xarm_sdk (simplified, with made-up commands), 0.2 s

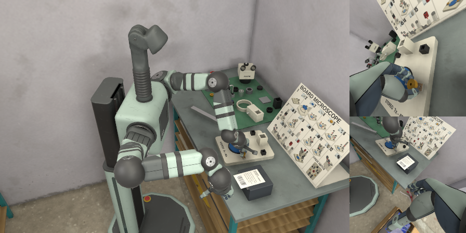R 378 -307 253, -48 5 -88, 71 60 -35, 81, tips 13 -10 103, 18 89 104, 3 90 105, -11 90 102. L 477 118 43, 0 0 -100, -24 -97 0, 20, tips 13 -23 104, 20 -55 106, 5 -56 105, -8 -34 55. Base. Camera 432 -1028 1209, -19 75 -64, 98 21 -4
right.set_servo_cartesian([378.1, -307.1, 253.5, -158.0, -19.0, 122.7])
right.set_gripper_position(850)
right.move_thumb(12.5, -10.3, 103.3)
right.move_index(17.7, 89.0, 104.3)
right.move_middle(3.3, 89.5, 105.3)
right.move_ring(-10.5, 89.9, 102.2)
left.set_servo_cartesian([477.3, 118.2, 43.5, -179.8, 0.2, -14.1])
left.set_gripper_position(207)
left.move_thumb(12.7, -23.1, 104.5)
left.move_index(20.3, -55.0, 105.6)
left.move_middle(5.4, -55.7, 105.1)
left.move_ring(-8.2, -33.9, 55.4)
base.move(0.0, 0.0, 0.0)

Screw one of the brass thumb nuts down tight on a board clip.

right.set_servo_cartesian([378.2, -307.2, 253.4, -158.0, -18.9, 122.7])
right.move_thumb(12.5, -10.2, 103.3)
right.move_index(17.8, 89.0, 104.3)
right.move_ring(-10.6, 89.9, 102.2)
left.set_servo_cartesian([477.4, 117.8, 42.9, -180.2, 0.2, -23.2])
left.set_gripper_position(27)
left.move_thumb(14.6, -38.8, 99.8)
left.move_index(18.2, -45.3, 102.8)
left.move_middle(4.4, -46.3, 101.8)
left.move_ring(-8.2, -33.8, 53.4)
